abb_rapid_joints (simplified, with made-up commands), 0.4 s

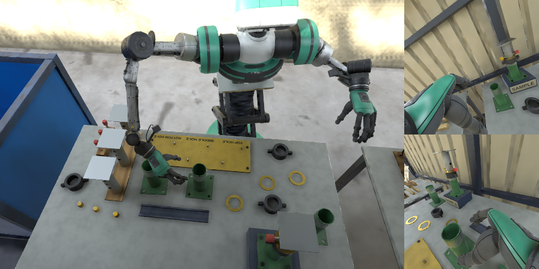R joints -23 122 -12 92 26 45 119, 487 -361 189, -12 68 -72, 99 16 -1, 80, tips 15 -1 125, 24 94 126, 6 94 125, -10 40 66, -21 39 60. L joints 34 56 2 135 52 -82 41, 496 240 366, 35 -20 -92, -93 0 -36, 96, tips 15 12 123, 21 -106 124, 4 -106 125, -13 -107 122, -28 -104 102. Torso joints 208. Base. Camera 965 -317 1074, -58 5 -81, 11 99 -1
T_ROB_R: MoveAbsJ [-23.1,122.4,-12.0,92.3,26.0,44.8,119.3], v10, fine, tool0;
T_ROB_R: g_MoveTo 80.0;
T_ROB_R: Set_thumb [15.1,-0.6,124.8];
T_ROB_R: Set_index [23.5,94.5,125.7];
T_ROB_R: Set_middle [6.0,94.2,125.4];
T_ROB_R: Set_ring [-9.9,40.3,66.5];
T_ROB_R: Set_little [-21.3,39.3,59.7];
T_ROB_L: MoveAbsJ [34.0,56.0,1.8,135.0,52.4,-81.7,41.0], v10, fine, tool0;
T_ROB_L: g_MoveTo 96.0;
T_ROB_L: Set_thumb [15.0,12.0,123.1];
T_ROB_L: Set_index [21.1,-105.7,124.2];
T_ROB_L: Set_middle [4.0,-106.2,125.3];
T_ROB_L: Set_ring [-12.5,-106.9,121.5];
T_ROB_L: Set_little [-28.1,-104.4,102.2];
Set_torso [208.3];
Set_base [0.0,0.0,0.0];

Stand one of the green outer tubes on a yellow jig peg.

T_ROB_R: MoveAbsJ [-24.9,122.7,-9.8,92.0,26.5,43.4,119.3], v30, fine, tool0;
T_ROB_R: g_MoveTo 80.3;
T_ROB_R: Set_thumb [15.2,-0.6,124.9];
T_ROB_R: Set_middle [6.0,94.4,125.4];
T_ROB_R: Set_little [-21.1,39.4,59.8];
T_ROB_L: MoveAbsJ [17.3,55.0,27.3,131.3,58.9,-77.1,19.5], v300, fine, tool0;
